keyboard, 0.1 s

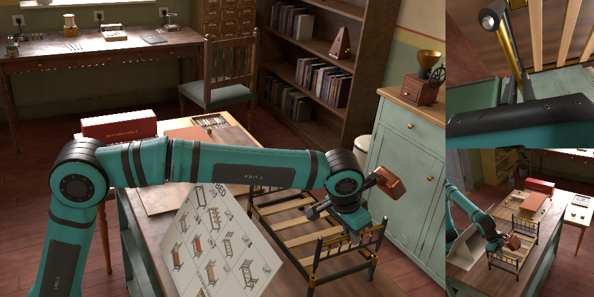R 345 704 816, 32 93 15, -41 0 91, 11. Base. Camera 889, 2 49 87, 100 -3 0

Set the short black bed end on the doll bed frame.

> f5 x11
